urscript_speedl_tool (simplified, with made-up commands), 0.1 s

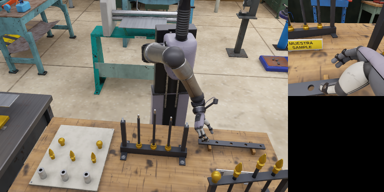R 317 839 764, 56 72 -41, -60 1 -80, 46, tips 13 10 104, 20 68 105, 5 68 105, -8 34 55. Base. Camera 906, 0 61 79, 100 0 0

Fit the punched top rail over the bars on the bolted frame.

speedl(in_tool([0.063, -0.052, 0.081, 0.26, -0.48, -0.47]), a=5)
rq_move(111)
set_thumb([0.000, 0.000, 0.000])
set_index([0.000, 0.000, 0.000])
set_middle([0.000, 0.000, 0.000])
set_ring([0.000, 0.000, 0.000])
set_base([0.000, 0.000, 0.00])
